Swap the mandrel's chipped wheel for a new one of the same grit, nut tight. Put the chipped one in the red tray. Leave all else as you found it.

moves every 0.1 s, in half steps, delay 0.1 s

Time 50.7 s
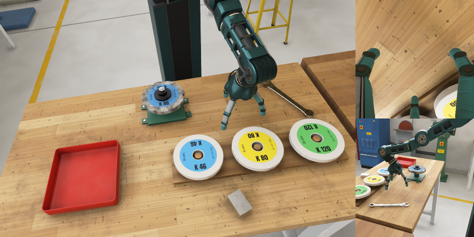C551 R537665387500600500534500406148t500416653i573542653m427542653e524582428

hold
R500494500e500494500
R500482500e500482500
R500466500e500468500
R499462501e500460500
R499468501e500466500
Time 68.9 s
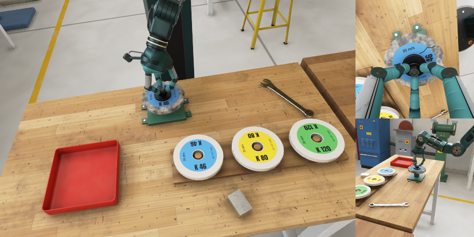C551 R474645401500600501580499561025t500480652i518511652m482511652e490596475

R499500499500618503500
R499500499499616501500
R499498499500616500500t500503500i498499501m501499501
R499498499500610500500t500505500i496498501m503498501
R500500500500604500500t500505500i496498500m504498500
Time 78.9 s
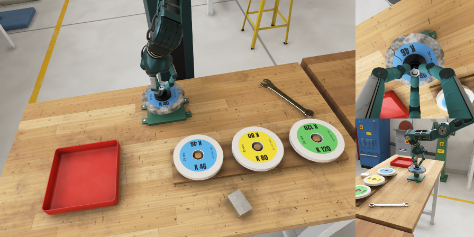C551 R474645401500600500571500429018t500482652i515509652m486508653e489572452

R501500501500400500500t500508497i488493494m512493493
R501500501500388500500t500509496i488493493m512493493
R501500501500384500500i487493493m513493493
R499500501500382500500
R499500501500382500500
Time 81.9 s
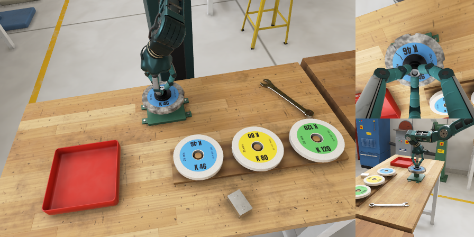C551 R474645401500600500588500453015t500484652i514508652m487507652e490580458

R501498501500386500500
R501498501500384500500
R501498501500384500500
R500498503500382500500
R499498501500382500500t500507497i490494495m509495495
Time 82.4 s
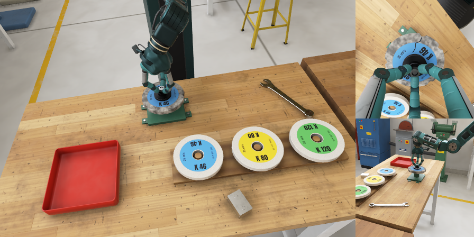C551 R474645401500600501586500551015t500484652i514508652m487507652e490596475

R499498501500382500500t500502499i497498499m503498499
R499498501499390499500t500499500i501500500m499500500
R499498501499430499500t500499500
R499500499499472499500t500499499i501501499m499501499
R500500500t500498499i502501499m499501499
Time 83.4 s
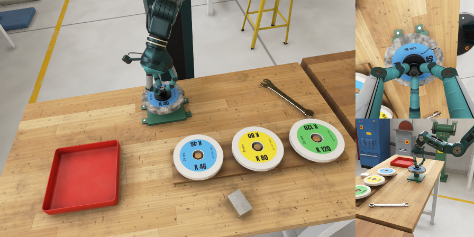C551 R474645401500600501565499576025t500479652i518510652m482510652e488599479

R501500499499618501500
R501500499500618503500t500499500
R500498497501618501500
R500498497500616500500t500502500i498499500m502499500
R499498499500612500500t500504500i496498500m504498500
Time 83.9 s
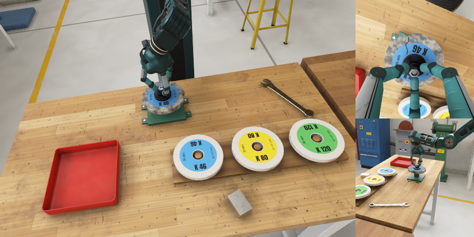C551 R474645401500600500596500471026t500479652i518510652m482511652e491584461

R500500500500604500500
R499500501501572501500t500504500i496498500m504498500
R499500501501534501500t500499500i501500500m504498500
Rm502499500
R501500501t500504498i494497497m504498497
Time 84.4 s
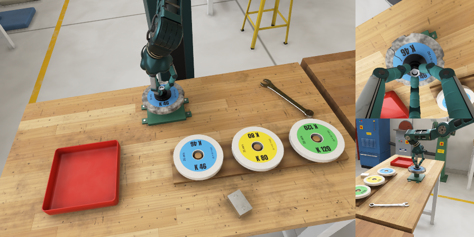C551 R474645400499600501568501427020t500480652i516509653m486508653e489570451

R501500501499470499500t500508497i490494495m508495495
R501500501500428497500t500508497
R501500501500398500500i491495496m509495496
R501500501500388500500t500508497i490494495m510494495
R501500501500384500500t500509496i488493494m511494494
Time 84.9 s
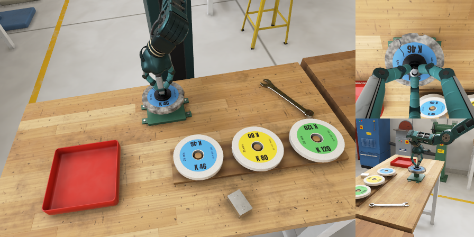C551 R474645401500600500596500471016t500483652i514508652m487508652e491582459

R499500501500382500500t500510496i487493494m512493493
R499500501500382500500
R499498501500384500500i487493493
R499500501500384500500t500505498i493496497m506496497
R499500501499382499500t500500499i500500499m501500500
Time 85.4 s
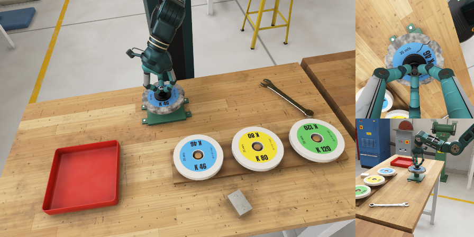C551 R474645401500600501574499568015t500483652i514508652m487508652e490597476

R499498501499408499500t500499500i501501500m499500500
R499500499499452499500t500499500i501501500m499501500
R499500499t500498500i501501500m499501499
Rt500498500i502501500m499501499
hold
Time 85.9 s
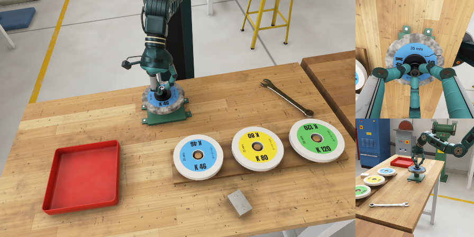C551 R474645401500600500530500596022t500480652i517510652m484509652e486601481

R501500501500526500500
R500500503500570500500m499501500
R501502501500602500500
R501500499501616501500t500499500i501501500m498501501
R502500496500616503500
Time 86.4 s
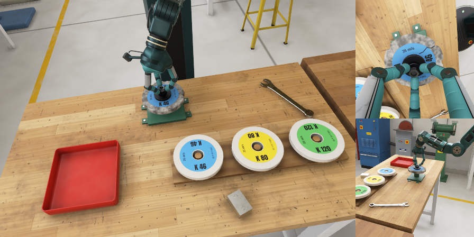C551 R474645401501600501580499560024t500480652i518510652m483510652e490597476

R502500496500616503500
R499500499499618501500
R499498499500618500500t500499500
R499498499500614500500t500504500i496498500m504498500
R499498499500610500500
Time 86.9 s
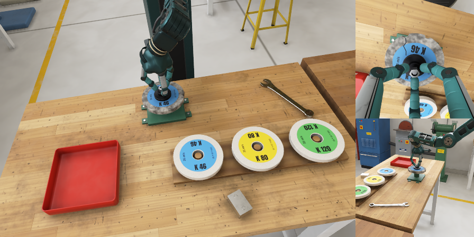C551 R474645401500600500592500462024t500479652i518510652m482510653e491582460

R500500500500592500500t500504500i496498500m504497500
R499500501501552501500t500499500i499500500m505497500
R500500503501518501500m502499500
R501500501500502500500t500504498i494497497m505497497
R501500501499484499500t500508497i489494495m509495494
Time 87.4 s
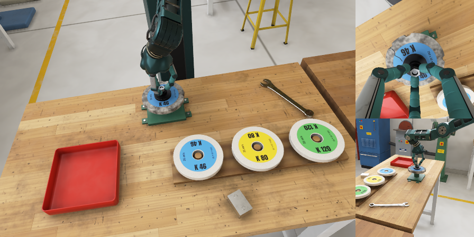C551 R474645401499600501568501427020t500481652i516509653m486508653e489571452

R500500500500446500500t500509496i488493494m511493493
R500500500500410500500t500507497i491495495m509495495
R500498500500390500500
R501498501500384500500t500507497i490494495m510494495
R501498501500384500500t500508497i488493494m511493494
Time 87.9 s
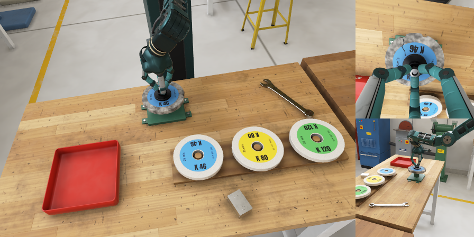C551 R474645401500600500600500493016t500483651i514508652m487508652e491588465

R499498501500384500500t500510496i487493493m513493493
R499498501500382500500
R499498501500382500500t500506497i491495495m509495495
R499500501500382500500t500501499i497499499m503498499
R499498501499394499500t500499500i501500500m499500500
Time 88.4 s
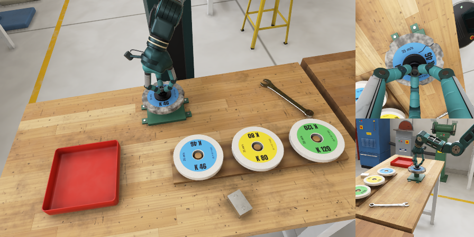C551 R474645401499600501556499583016t500483652i514508652m486508652e488599479

R497498500499434499500t500498500i501501500m499501500
R499500499t500498500i501501500m499501500
R500500500500496500500t500497500i502501500m499501499
R500500500500510500500t500499500
R501502501500550500500
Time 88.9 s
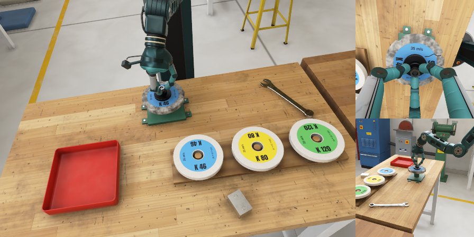C551 R474644401500600500531500595023t500480652i517510652m484509652e487601481

R501502501500592500500
R501500501500614500500m498501500
R501498499500618500500t500499500i501501500
R500500497500618500500
R500500497501618501500
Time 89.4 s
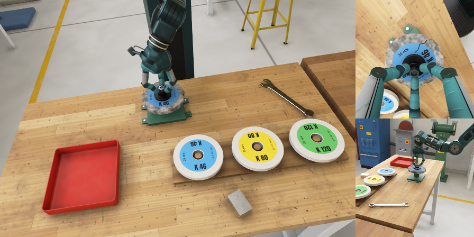C551 R474645401501600500595499531025t500479652i518510652m482510652e491594472

R500500497501618501500t500499501
R500498497500616503500t500502501i497498500m502499500
R499498499499612501500t500504500i496498500m504498500
R500498500500604500500t500505500i496498500
R499500501500570500500t500503500i499500500m504498500
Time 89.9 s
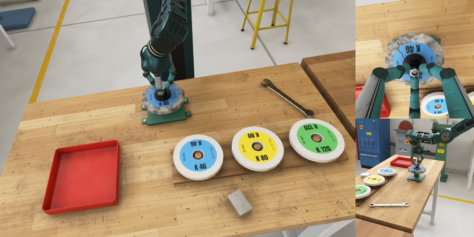C551 R474645400500600500582500443021t500481652i516509653m484509652e491580458

Rt500500499m504498501
Rt500499499m504498500
R501500501501496499500t500505499i494497498m503498498
R501500501501462499500t500509497i490494495m508496495
R501500501500422500500
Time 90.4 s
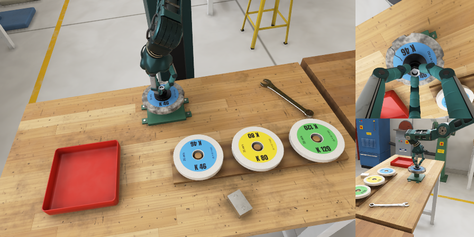C551 R474645401500600501575500434017t500483653i515509653m487508652e489574453

R501500501500396500500t500508496i489494494m509495494
R501500501500388500500t500509496i488494494m510494494
R501500501500382500500t500510495i487493493m512493493
R501498501500382500500t500511495i487493493m513493493
R501498501500382500500i487493493
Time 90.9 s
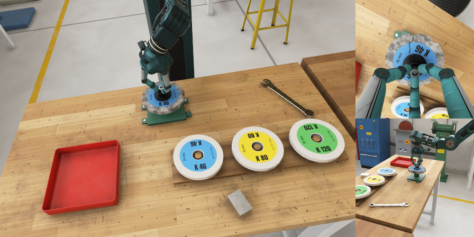C551 R474645401500600501597500526015t500484652i514508652m487508652e491593470

R500500503499382499500t500510496i488494494m511494494
R500498503499382499500t500504498i494497497m505497497
R499498501499384499500t500499500i501500500m499500500
R500498500499416499500t500499500
R500498500499460499500t500499500i501501500m499501500
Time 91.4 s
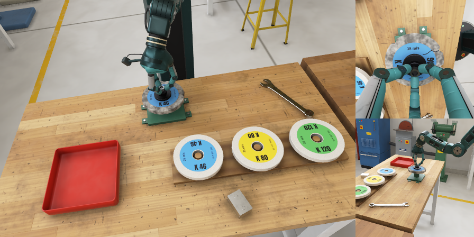C551 R474644401499600501534499594019t500482652i516509652m485509652e487600481

R500500500499490499500t500498500i502501500m499501500
Rt500497499i502501499m498501499
R500502500500534500500
R501500501500578500500t500499500i501501500
R503500500500608500500m499501501
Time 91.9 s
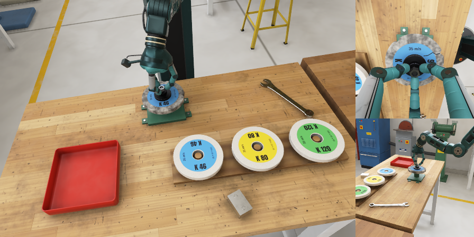C551 R474644401500600501552500585024t500479652i518510652m483510651e488600480

R501500499500616500500t500499501
R500500497500616500500m499501501
R500500497499618501500i501500500
R499500499500618503500
R500498497501616501500t500501500m501499500
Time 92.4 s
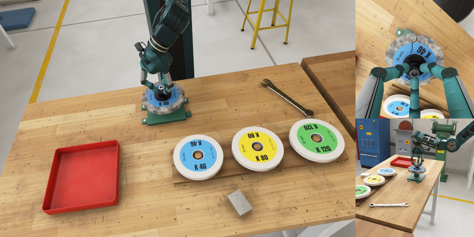C551 R474645401500600500600500508026t500479653i518511652m482510653e491593470

R499498499500616500500t500505500i497498501m504497500
R499498499500614500500t500505500
R499500501501584501500t500505500i496498500m505497500
R500498503501540501500t500500499i495497500m505497500
R501500501500510500500t500502499i498499499m501499499
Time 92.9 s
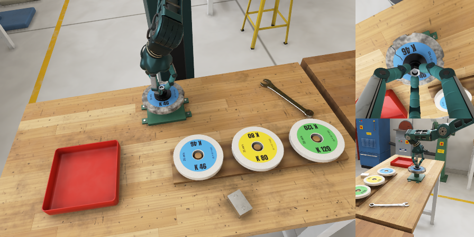C551 R474644401499600501570501428019t500482653i516509653m486508653e489573452

Rt500506497i493496496m506497496
R501500501500472500500t500510496i489494493m511494493
R500500500500430500500i490494494
R500500500499398499500i491495495m510494495
R501498501500386500500t500509496i490494495m511494494
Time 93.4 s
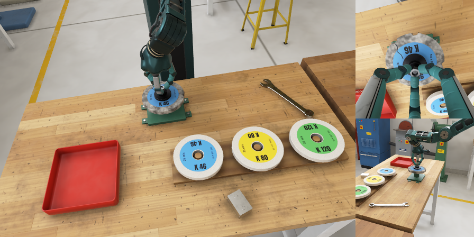C551 R474645400500600501588500452016t500484652i515508652m487508652e490578456

R501498501500384500500t500510496i488493494m512493494
R501500501500382500500t500511495i487492493m514492492
R500500503500382500500
R500498503500384500500
R500498503500384500500t500505498i493496497m507496497
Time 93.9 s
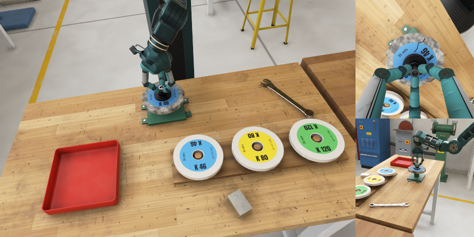C551 R474644401500600501586500551015t500484652i514508652m487507652e491595473

R499500501500382500500t500501500i501500500m501500500
R499500501499406499500t500499500m499500500
R499500501499452499500t500498500i501501500m499501500
Rt500498499i501501499m499501499
R499500499t500498499i502501499m498501499
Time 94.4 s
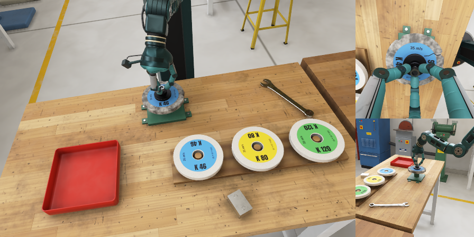C551 R474644401499600500529500596020t500481652i516509652m484509653e487601482

Rt500498500i503502500m498501499
R500500500i501501500
R501500501500526500500t500499500m498501500
R501500501501570499500t500499500
R503500500500602500500t500499500i501500500
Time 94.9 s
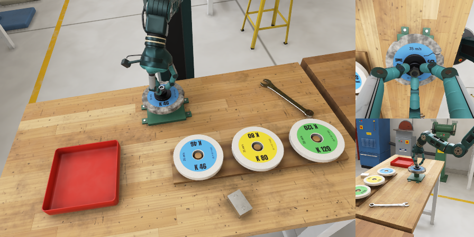C551 R474644401500600500541500591025t500479652i518510652m482510652e487601481

R501500499501614501500
R501500499500618503500
R500500497499618501500
R499500499499618501500
R499498499500618500500
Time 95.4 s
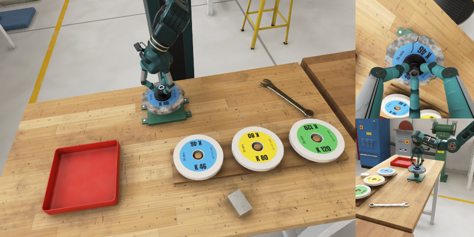C551 R474645401500600500600500502026t500479652i519511652m481511652e491590467

R500498497500616500500t500504500i497498500m503498500
R500500497500612500500
R500500500501590501500t500505500m503498500
R499498501501550501500t500499500i497498500m504498500
Ri496498500
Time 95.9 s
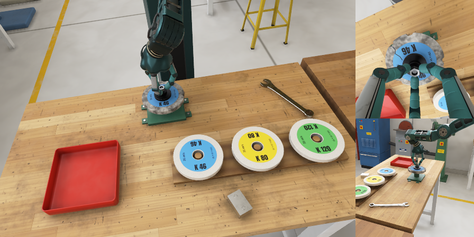C551 R474644400499600500569501428020t500481653i516509652m485509652e489572452

R501500501i501500500m504498500
Rt500502499i498499499m502499499
Rt500507497i493496496m507496496
R500502500501480499500t500511496i488493494m512493493
R500500500501440499500t500507497i491495495m509495495
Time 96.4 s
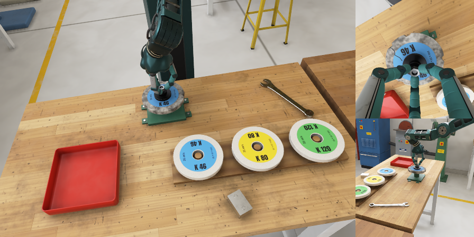C551 R474644400500600501572501430016t500483651i515508652m487508652e489573452

R501498501499404499500t500506498i491495496
R501498501499388499500t500507497i490494495m509495495
R501498501500382500500t500508496i489494494m511494494
R499498501500382500500t500509496i488493494m513493493
R499498501499382501500
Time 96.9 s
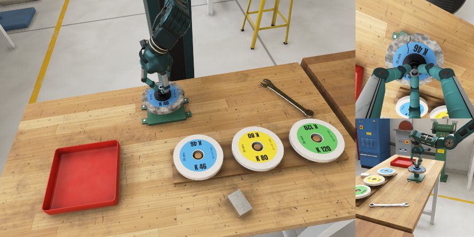C551 R474644401500600501600500508015t500483652i514508652m487508652e491589465

R499498501499384501500t500509496i488493493
R499498501500384500500
R499498501501382499500
R497498500499402499500
R497496500
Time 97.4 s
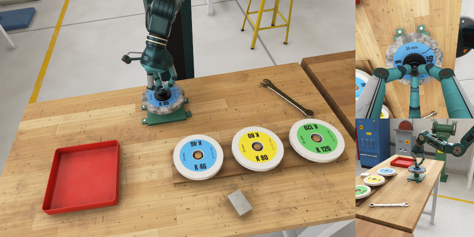C551 R474644401500600501544499590015t500483651i514508651m487507652e488599479

R500496500500492500500
R500494500500510500500t500508497i490495495m511494494
R501492501500512500500t500506498i492496497m508496496
R501486501
R501484501t500506497i491496496
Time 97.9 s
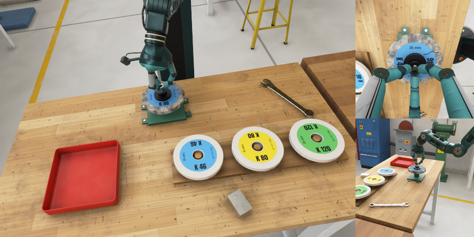C551 R474642401500600500538500592016t500483652i514508652m487507652e487600481

Ri491496495
hold
hold
R514500500
R534500501500502500500i492497496
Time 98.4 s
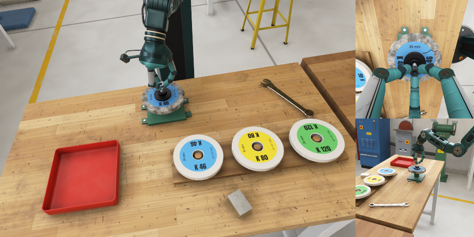C551 R475640401500600500539500592015t500483652i514508651m487507652e487600480

R564500503i492497496
R590500506i492497496
R607502506i491497496
R613506506i491497496
R612520508i491497496
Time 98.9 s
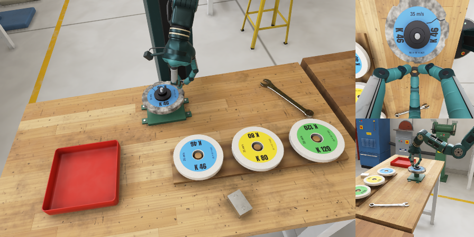C551 R497641402500600500539500592015t500483652i514508652m487507652e497600481

R603538505i491497496m508496496
R583566504i491497496m508496496
R564588503i491497496m508496496
R537598504t500507497i491496496m508496496
R516594502t500508497i489496495m510495495
